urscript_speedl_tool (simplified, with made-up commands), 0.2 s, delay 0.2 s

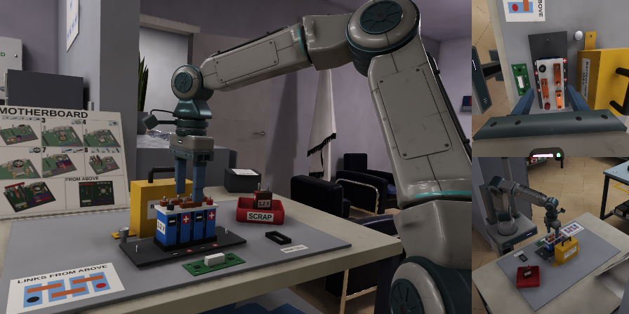R -90 159 666, 0 100 0, -59 0 81, 66. Base. Camera 289, 1 12 99, 100 -6 0

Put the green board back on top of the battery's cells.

speedl(in_tool([-0.015, -0.173, 0.069, 0.00, 0.00, 0.00]), a=5)
rq_move(118)
set_base([0.000, 0.000, 0.00])
